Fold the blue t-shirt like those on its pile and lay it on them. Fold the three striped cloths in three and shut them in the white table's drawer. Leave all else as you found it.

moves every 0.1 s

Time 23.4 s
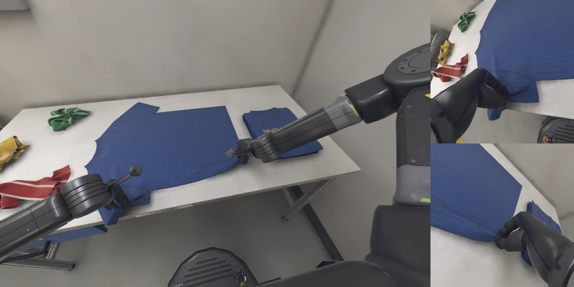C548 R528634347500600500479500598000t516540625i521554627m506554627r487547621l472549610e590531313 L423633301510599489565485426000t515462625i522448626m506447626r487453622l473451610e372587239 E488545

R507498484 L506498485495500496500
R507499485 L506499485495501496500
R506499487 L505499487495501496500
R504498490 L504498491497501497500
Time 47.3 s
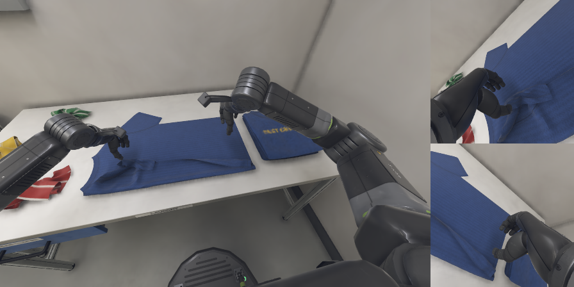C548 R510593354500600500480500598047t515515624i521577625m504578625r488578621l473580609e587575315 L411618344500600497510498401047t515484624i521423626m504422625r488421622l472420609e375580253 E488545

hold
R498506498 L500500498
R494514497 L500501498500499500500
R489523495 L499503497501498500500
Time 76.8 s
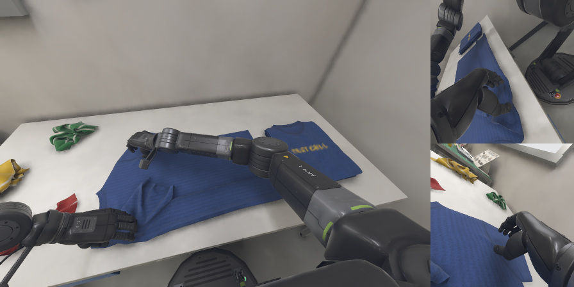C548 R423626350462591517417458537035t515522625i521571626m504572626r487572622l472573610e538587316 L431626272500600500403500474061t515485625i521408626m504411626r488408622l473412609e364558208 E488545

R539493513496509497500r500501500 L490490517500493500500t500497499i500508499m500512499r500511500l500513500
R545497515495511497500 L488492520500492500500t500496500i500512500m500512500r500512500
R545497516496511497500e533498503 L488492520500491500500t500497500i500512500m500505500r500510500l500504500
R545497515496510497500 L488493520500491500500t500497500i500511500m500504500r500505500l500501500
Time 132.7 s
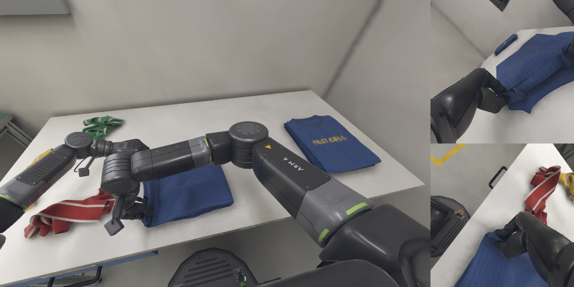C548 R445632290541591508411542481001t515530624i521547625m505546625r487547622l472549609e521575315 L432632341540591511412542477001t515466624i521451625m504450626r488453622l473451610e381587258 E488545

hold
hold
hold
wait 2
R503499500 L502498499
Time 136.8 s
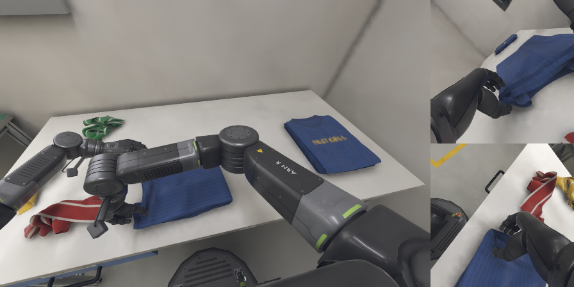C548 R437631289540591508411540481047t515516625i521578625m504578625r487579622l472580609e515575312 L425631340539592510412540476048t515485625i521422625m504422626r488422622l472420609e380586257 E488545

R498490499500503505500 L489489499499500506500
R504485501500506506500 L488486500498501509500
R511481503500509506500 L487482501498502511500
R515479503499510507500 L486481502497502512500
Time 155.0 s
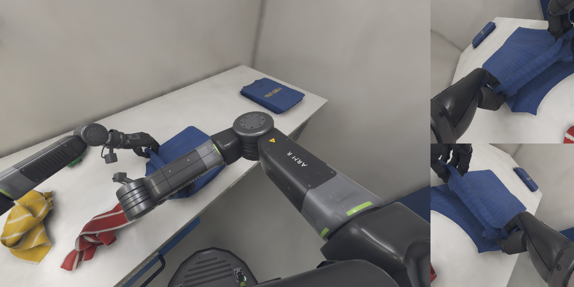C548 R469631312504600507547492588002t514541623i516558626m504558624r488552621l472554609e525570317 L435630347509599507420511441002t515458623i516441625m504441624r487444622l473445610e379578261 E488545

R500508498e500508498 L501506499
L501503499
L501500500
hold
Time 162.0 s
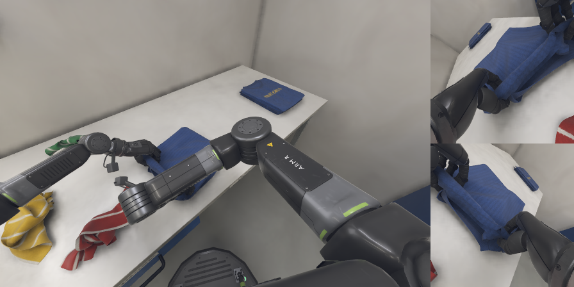C548 R469634312504600508546491588002t514541623i516558626m504558624r488552621l472554609e524573317 L434638345510599507418512444017t515470625i521437625m504438625r487450623l472451610e379581260 E488545

Lt500493500
Lt500491499i500501500
Lt500491499
Lt500491499
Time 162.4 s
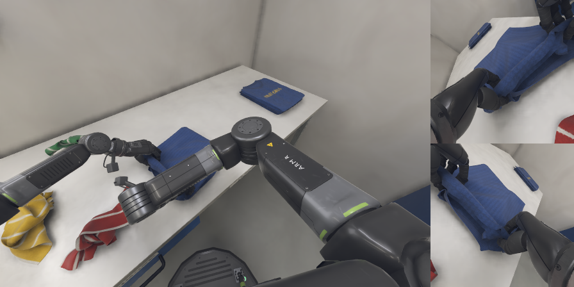C548 R469634312504600508546491588002t514541623i516558626m504558624r488552621l472554609e524573317 L434638345509599507418512444013t515464625i521436626m504437625r487451623l472451609e379581260 E488545

Lt501485495i499508498m500503499r501492499l500490500
Lt503472488i499515495m501507498r501493499
Lt504463479i499522492m501511496
Lt504466481
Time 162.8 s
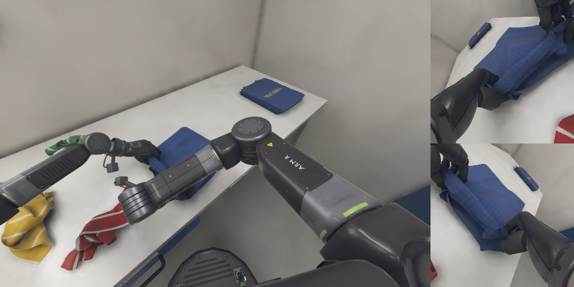C548 R469634312504600508546491588002t514541623i516558626m504558624r488552621l472554609e524573317 L434638345509599507418512444004t516457624i521438625m504437625r488444622l472442609e379581260 E488545

Lr500502499
Lr500503498
hold
Lr501503499
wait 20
R501497500 L500502498
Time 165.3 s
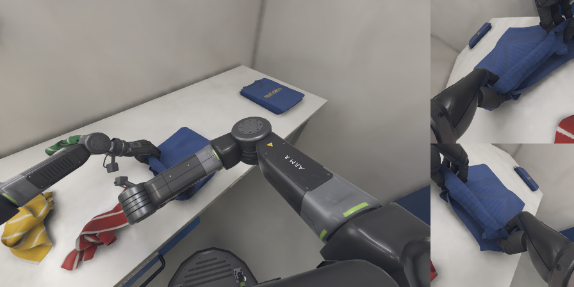C548 R469634312504600508546491588002t514541623i516558626m504558624r488552621l472554609e524573317 L434638345510599507418512444004t516457624i522438625m504438625r488446621l472441610e379581260 E488545

R501494500 L500498499
R502490500e500491502 L500492500
R502488500e500487503 L501487500499499501500
R502487501e500487503 L501484500
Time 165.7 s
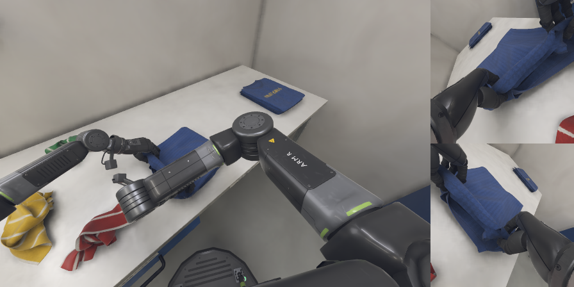C548 R469630312504600508546491588002t514541623i516558626m504558624r488552621l472554609e525569318 L434634345509599506418510443003t516457624i522439625m504439625r488446621l472441610e379579260 E488545

R503486500499500500500e501488503 L502483501499499501500
R503486500e502488503 L502482502
R502486500e501488502 L502483501500500501500
R502487500e501489502 L501483501500499501500
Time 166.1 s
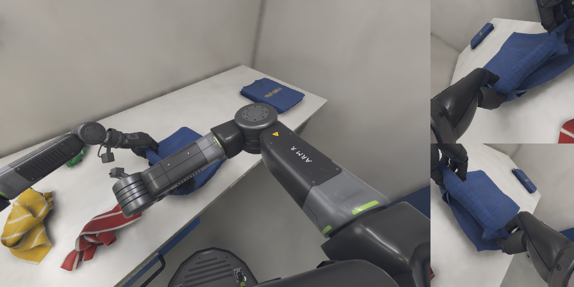C548 R470625312504600507546492588002t514541623i516558626m504558624r488552621l472554609e525564319 L434627346508600505419509443003t516457624i522439625m504439625r488446621l472441610e378576261 E488545

R502487500e501489502 L501483501
R502487500e501489502 L501483501499499501500
R502486501e502488502 L502483501
R503487501499500501500e502490501 L502483501
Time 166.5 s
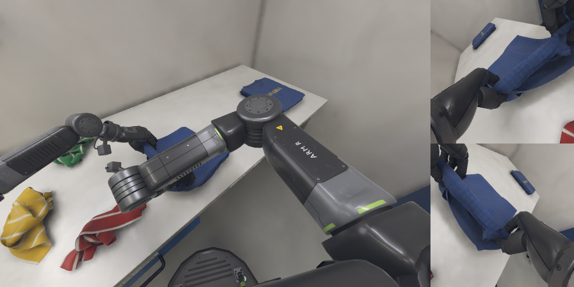C548 R470619313504600507546492588002t514541623i516558626m504558624r488552621l472554609e526559319 L435620346506600504419508441003t516457624i522439625m504439625r488446621l472441610e378573262 E488545

R502487500e502489501 L502483500500500501500
R502490500e501491501 L502486500
R502492500e499493500 L501490500
R502495500 L500495500
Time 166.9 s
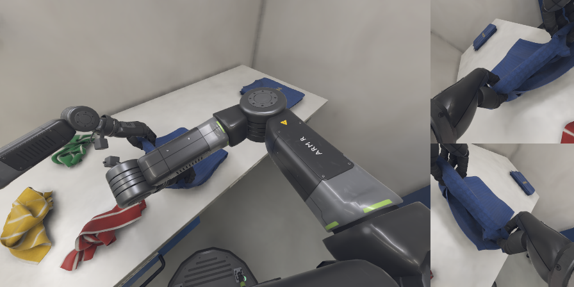C548 R471616313503600507546493588002t514541623i516558626m504558624r488552621l472554609e527555320 L435616347506600504419507442003t516457624i522439625m504439625r488446621l472441610e378571263 E488545

L501497500500499500500
hold
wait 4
L501498500
R503494501 L502493502
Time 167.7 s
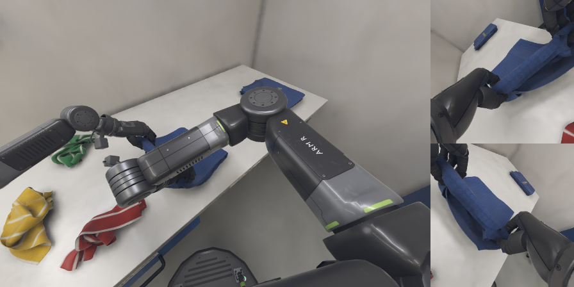C548 R471615313503600507546493588002t514541623i516558626m504558624r488552621l472554609e527555320 L435615347506600504420507441003t516457624i522439625m504439625r488446621l472441610e378571263 E488545

R505488504499500500500 L505487504499500501500
R508481507499499501500e513483504 L508480506r500502499
R511476509498498501500e515469503 L510476508499501502500
R512473510e516458501 L510473510499501502500
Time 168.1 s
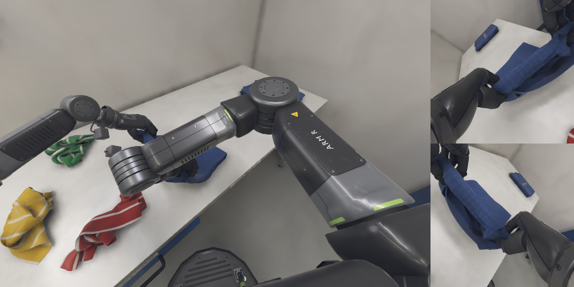C548 R473609316502600505545495589002t514541623i516558626m504558624r488552621l472554609e531548321 L437609350504600503419505441003t516457624i522439625m504439625r488446621l472441610e380567267 E488545

R511473510498499500500e515456498 L510473510
R510473510498499501500e516457495 L510473510499500502500
R511473510498499501500e517459493 L509473509499500502500
R511473510498499501500e518469494 L510472510499501502500
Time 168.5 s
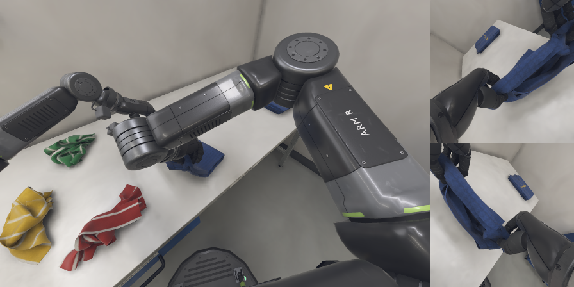C548 R478597321501600502544497590002t514541623i516558626m504558624r488552621l472554609e538529319 L441597354502600501419502442003t516457624i522439625m504439625r488446621l472441610e384562273 E488545

R511473510498498501500 L510472510
R512474510 L510473509499500501500
R512474509499498500500 L510474508
R511473508500498500500e516478492 L510473507500499501500
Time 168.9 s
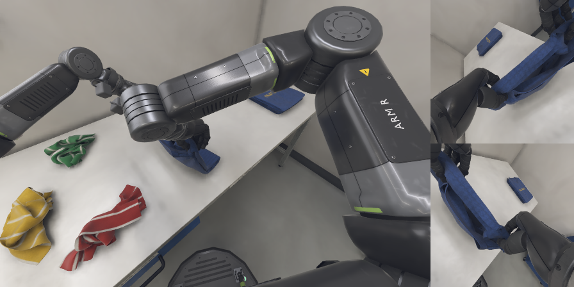C548 R481588325500600500542500591002t514541623i516558626m504558624r488552621l472554609e546522318 L444588358501600500418501442003t516457624i522439625m504439625r488446621l472441610e389556279 E488545

R511473508500498500500e516474489 L509473506
R511472508500498500500e517480491 L509472505
R511473508500497500500 L510473506500499500500
R511473508 L510473507
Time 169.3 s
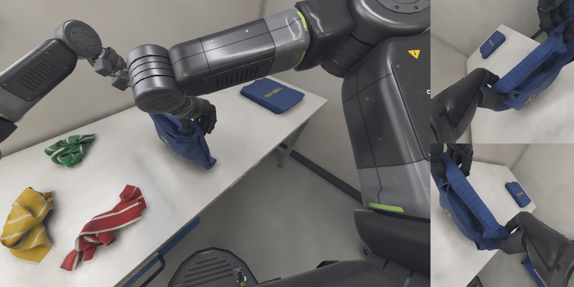C548 R486575329500600500538500593002t514541623i516558626m504558624r488552620l472554609e554514314 L448575361500600500419500441003t516457624i522439625m504439625r488446621l472441610e394550283 E488545

R511473508500498500500 L509473507
R511473508500498500500e515488492 L509472506501499500500e513481507
R511474508500497500500e515481487 L509473505
R511472507e514482487 L509472505500499500500
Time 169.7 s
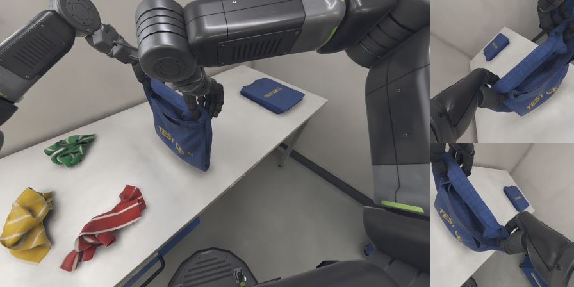C548 R490566332500600500535500594002t514541623i516558626m504558624r488552620l472554609e560508310 L451566364500600500420500440003t516457624i522439625m504439625r488446621l472441610e399543286 E488545

R511472507500498500500e513490491 L509473506
R511473508500497500500e513494494 L509473506500499501500
R511474509e512495494 L509473506
R511473508500498500500 L509472506500498500500
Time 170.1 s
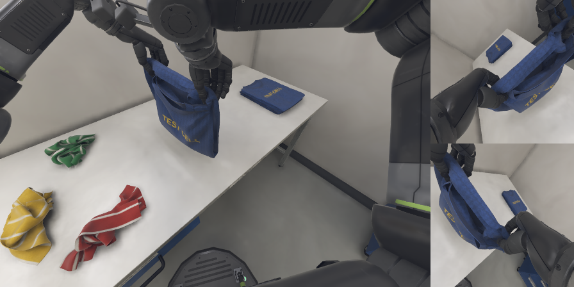C548 R494553337500600500531500595002t514541623i516558626m504558624r488552620l472554609e566504307 L455553367500600500421500439003t516457624i522439625m504439625r488446621l472441610e407535290 E488545

R511474507500497500500 L509474504
R512481505501494500500 L509480498501496500500
R515489502501492500500 L509489491501494500500
R516494500500490500500 L508495486500492500500
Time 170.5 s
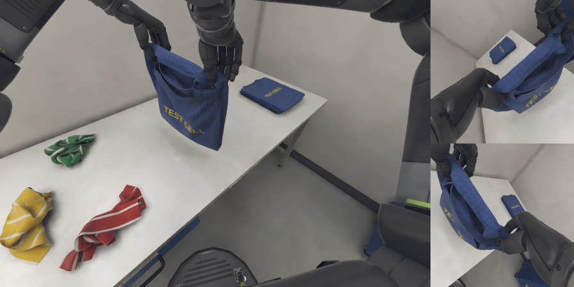C548 R500545339500600500523500597002t515541623i516558626m504558624r488552620l472554609e572504305 L459545367500600500424500435003t516457624i522439625m504439625r488446621l472441610e410531290 E488545

R516496500500489500500 L508496484500491500500
R516497500500489500500 L508496483500491500500
R516497499500489500500 L508497483500491500500
R516497499500489500500 L508497483500491500500
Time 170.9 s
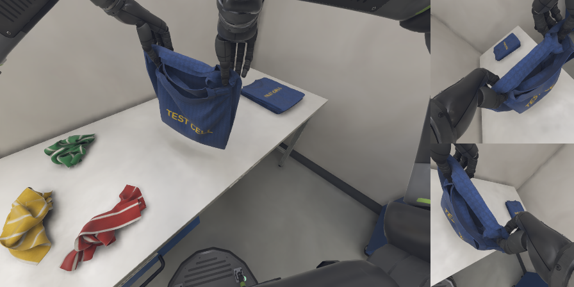C548 R507544340500600500507500600002t515541623i516558626m504558624r488552620l472554609e583507304 L462544361500600500434500425003t516457624i522439625m504439625r488446621l472441610e405530287 E488545

R516497500500488500500 L508496484500491500500
R516497500500489500500e522508493 L509496484500491500500e494491493
R516497500500489500500e521508493 L509497484500491500500
R514497500500489500500e519513497 L508497483500490500500
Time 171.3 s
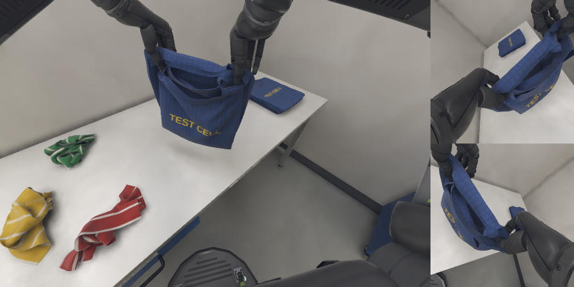C548 R513543340500600500490500600002t515541623i516558626m504558624r488552620l472554609e592511301 L466543354500600500444500417003t516457624i522439625m504439625r488446621l472441610e401527284 E488545

R512498500500489500500e516515499 L508498482500490500500
R510499501500489500500 L508498483500489500500
R509498502500489500500 L508498483500489500500
R509498502500489499500 L508499482500489500500l501501500
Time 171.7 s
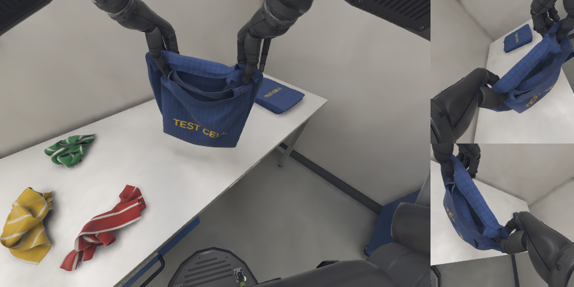C548 R517543341500600500476500597002t516541623i516558626m504558624r488551620l472554609e599517301 L469543348500600501457500410003t515457624i522439625m504439625r488446621l472441610e400524282 E488545

R509498501500489500500 L508499482500489500500
R509499501500489500500 L508498482500489500500
R509499501500488500500 L509498481500489500500
R509499501500489500500 L509499481499489500500m500510496r500502499
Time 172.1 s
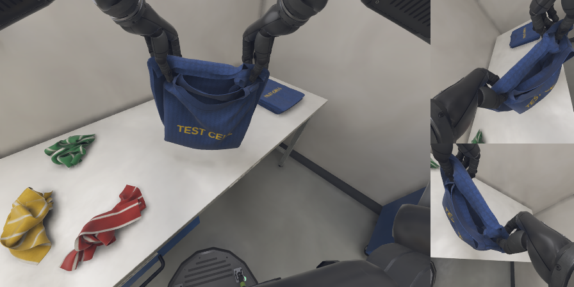C548 R522543343500600500458500591002t516541623i516559626m504558624r488551620l472554609e604522299 L473543340500600501474501403003t515457624i522439625m504438625r488446621l473442610e401520280 E488545

R509499501500489500500 L508499483500489500500
R507499501500491500500 L506498486500491500500
R504498501500494500500 L504499489500493500500
R501498500500497500500
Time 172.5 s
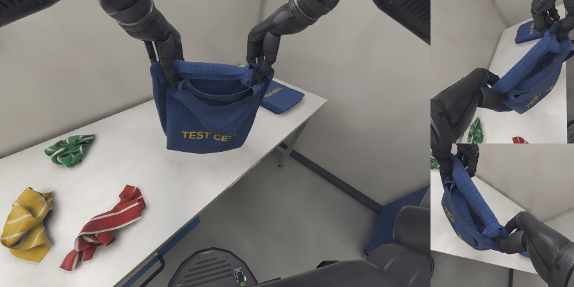C548 R525543344500600500446500584002t516541623i516559626m504557624r488551620l472554609e607525298 L476543335500600501488501401003t515457624i522439625m504438625r488446620l473442609e402517280 E488545

R500499499 L499499497
hold
hold
hold
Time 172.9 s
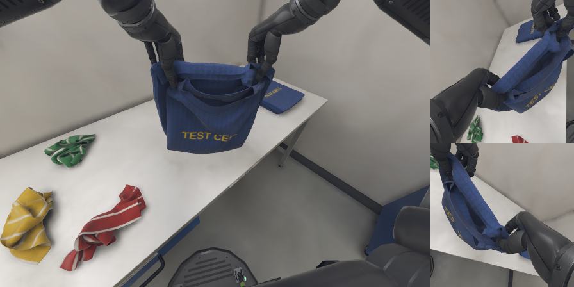C548 R525543344500600500445500584002t516542623i516559626m504557624r488551620l472554609e607525298 L477543334500600501488501401003t515457624i522439625m504438625r488446620l473442609e403517280 E488545

hold
R499498498
R498498497 L499499497
hold
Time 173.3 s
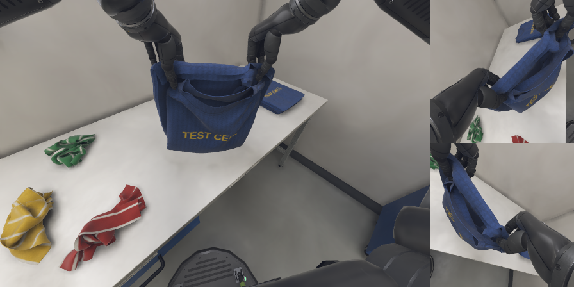C548 R525543343500600500446500584002t516542623i516559626m504557624r488551620l472554609e607525298 L477543334500600500488500401003t515457624i522439625m504438625r488446620l473442609e403517280 E488545

L498498498
hold
hold
hold
hold
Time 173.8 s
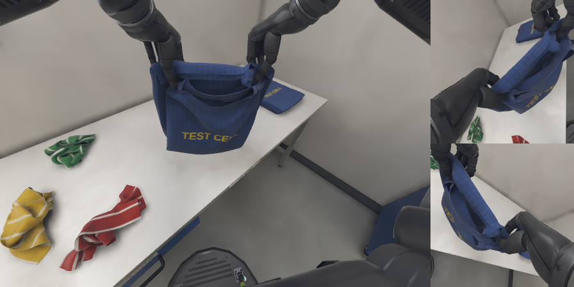C548 R525543343500600500445500584002t516542623i516559626m504557624r488551620l472554609e607525298 L476543334500600501488500401003t515457624i522439625m504438625r488446620l473442609e403517280 E488545

hold
hold
hold
hold
hold
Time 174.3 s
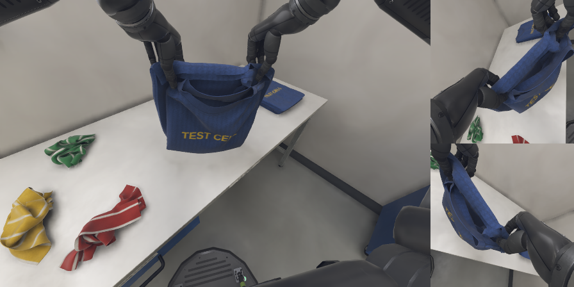C548 R525543343500600500445500584002t516542623i516559626m504557624r488551620l472554609e607525298 L476543334500600501488500401003t515457624i522439625m504438625r488446620l473442609e403517280 E488545

B501497501
B503492503
B505486505
B507481507
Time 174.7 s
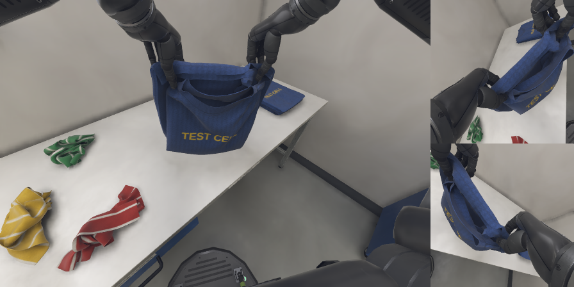C548 R525543343500600500445500584002t516542623i516559626m504557624r488551620l472554609e608525299 L476543334500600501488501401003t515457624i522439625m504438625r488446620l473442609e404517281 E488545

B508477509
B510472511
B511467513
B513463515
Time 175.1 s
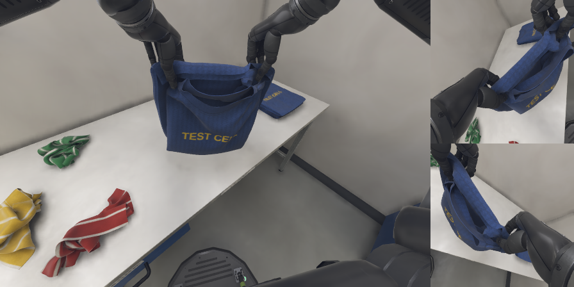C548 R525543343500600500445500584002t517542623i516559626m504557624r488551620l472554609e607525298 L476543334500600501488501401003t515457624i522439625m504438625r488446620l473442609e403517280 E488545

B515459517
B516455518
B518451519
B519448520
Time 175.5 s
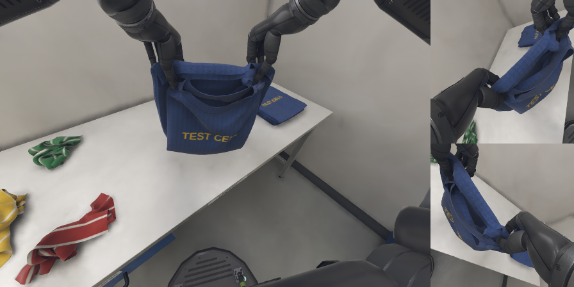C548 R525543343500600500445500584001t517542623i516559626m504557624r488551620l472554609e607525298 L476543334500600501488501401003t515457624i522439625m504438625r488446620l473442609e403517280 E488545

B520446521
B521443523
B522440524
B522439524
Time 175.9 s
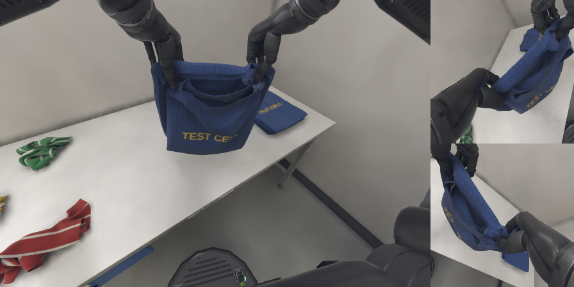C548 R525543343500600500445500584001t517542623i516559626m504557624r488551620l472554609e609525301 L476543334500600501488501401003t514457624i522439625m504438625r488446620l473442609e405517281 E488545

B523436525
B524435526
B524435526
Rr500499500 B524435526
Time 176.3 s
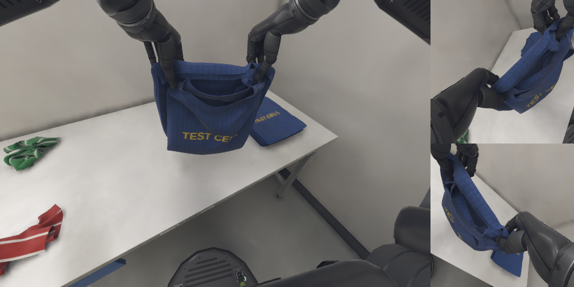C548 R525543343500600500445500584001t517542623i516559626m504557624r488551620l472554609e606525298 L476543334500600501488500401003t514457624i522439625m504438625r488446620l473442609e402517280 E488545

B525434527
B525434526
Rr500499500 L499499499 B524435526
B523437525
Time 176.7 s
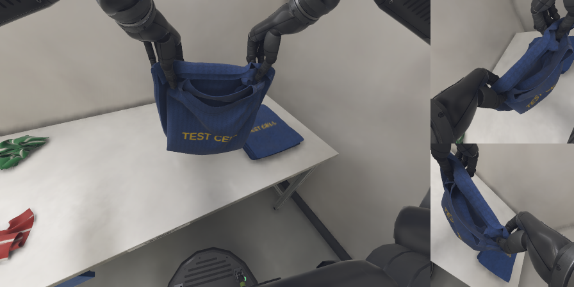C548 R525543343500600500445500584001t517542623i516559626m504557624r488550620l472554609e606525298 L476543334500600500488500401003t514457624i522439625m504438625r488446620l473442609e402517280 E488545

Rr500498499 B523437525
B522439524
B521442523
Rr500499500 B520445522
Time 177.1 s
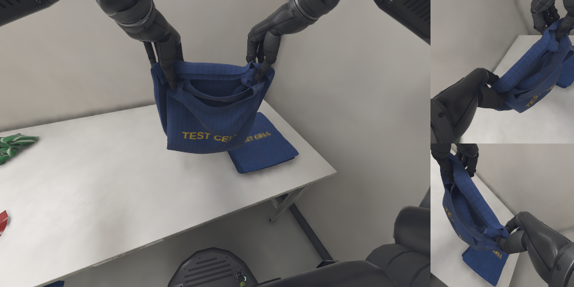C548 R525543343500600500445500584001t518542623i516559626m504557624r488549620l472554609e606525298 L476543334500600501488500401003t514457624i522439625m504438625r488446620l473442609e402517280 E488545

B519448521
B518451519
B517454518
Rr500499500 B515458517
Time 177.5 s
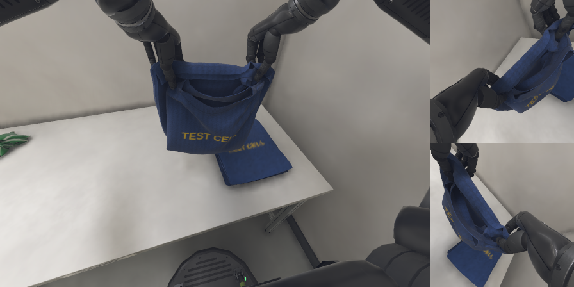C548 R525543343500600500445500584001t518542623i516559626m504557624r488549620l472554609e606525298 L476543334500600500488500401003t514457624i522439625m504438625r488446620l473442609e402517279 E488545

B513462515
B512467513
B510472511
B508476509
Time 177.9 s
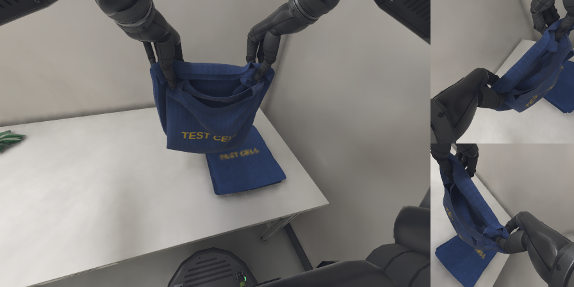C548 R525543343500600500445500584001t518542623i516559626m504557624r488549620l472554609e606525298 L476543334499600500488500401003t514457624i522439625m504438625r488446620l473442609e401517279 E488545

B507481508
B505486506
B503491504
B502496501
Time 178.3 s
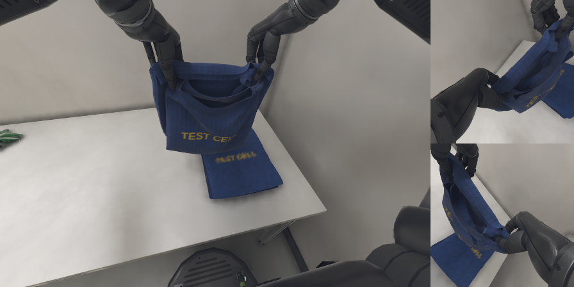C548 R525543343500600500445500584001t518542623i516559626m504557624r488549620l472554609e606525298 L476543334500600500488500401003t514457624i522439625m504438625r488446620l473442609e402517279 E488545

hold
hold
hold
hold
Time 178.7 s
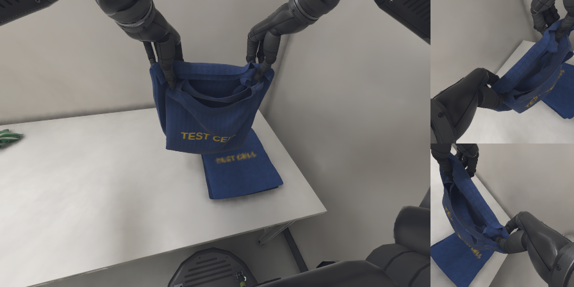C548 R525543343500600500445500584001t518542623i516559626m504557624r488549620l472554609e607525298 L476543334500600501488501401003t514457624i522439625m504438625r488446620l473442609e403517280 E488545

hold
hold
hold
hold
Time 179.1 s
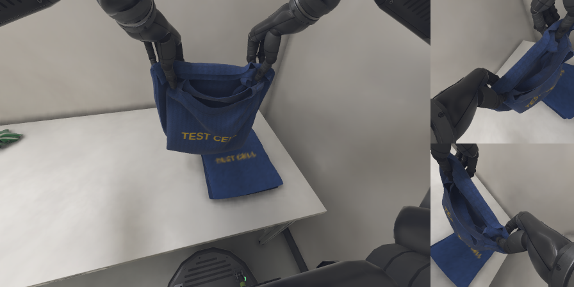C548 R525543343500600500446500584001t518542623i516559626m504557624r488549620l472554609e607525298 L476543334500600500488500401003t514457624i522439625m504438625r488446620l473442609e403517280 E488545

hold
hold
hold
B500504495
B499515481
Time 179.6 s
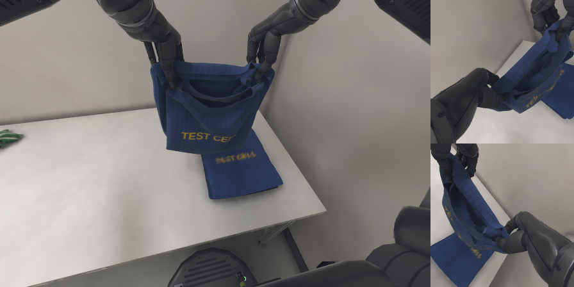C548 R525543343500600500445500584001t518542623i516559626m504557624r488549620l472554609e607525297 L476543334500600501488500401003t514457624i522439625m504438625r488446620l473442609e402517280 E488545

R497498498 B498528463
B498537451
Ri504477491 B498537453
B498528464
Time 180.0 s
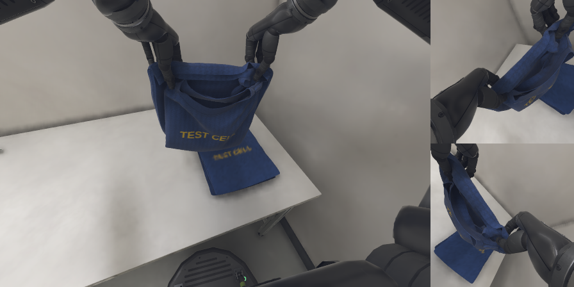C548 R524543343500600500445500584001t518542623i516559626m504557624r488549620l472554609e605524296 L475543333500600501488501401003t514457624i522439625m504438625r488446620l473442609e400517280 E488545

Rm500492497 B499514482
Rt502531483
Rr500499499
Ri504476490r500498499l500499500
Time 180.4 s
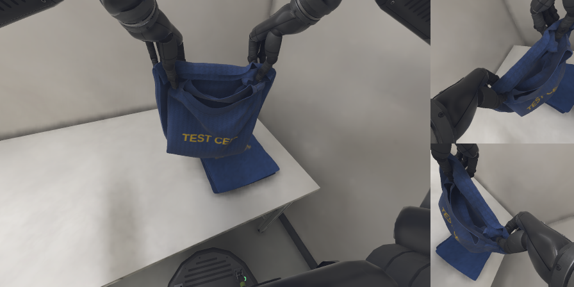C548 R526543344499600500446500584001t518542623i516559626m504556624r488548620l472554609e607525298 L477543334499600500488500401003t514457624i522439625m504438625r488446620l473442609e403516280 E488545

hold
hold
Rm501492496
hold
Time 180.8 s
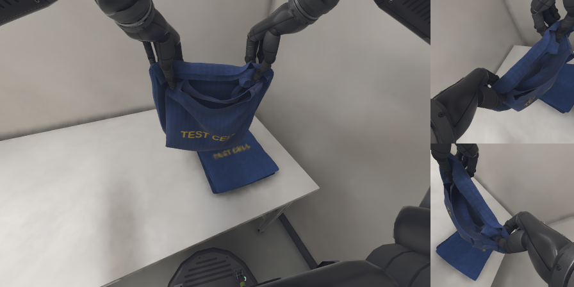C548 R525543343500600500445500584001t520542623i520559627m504556624r488547620l472553609e607525298 L476543334500600501488501401003t514457624i522439625m504438625r488446620l473442609e403517280 E488545

hold
hold
hold
hold
